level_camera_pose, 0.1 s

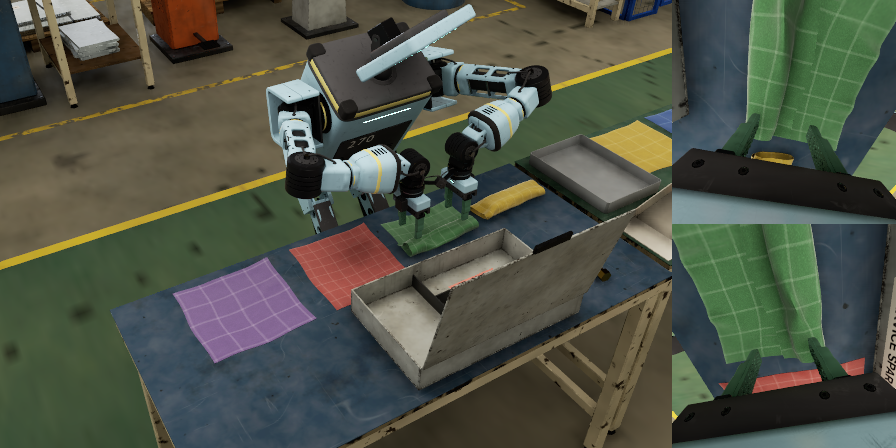R 201 1218 1582, 2 100 -2, 52 -3 -85, 66. L 344 1220 1669, 2 100 -2, -51 3 86, 66. Base. Camera 1272, -1 61 80, 100 1 0
R550805646502600498552497415066 L586805667502600498449503586066 B500500500

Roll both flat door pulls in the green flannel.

R553805641501600499552499415066 L589805662502600499449502586069
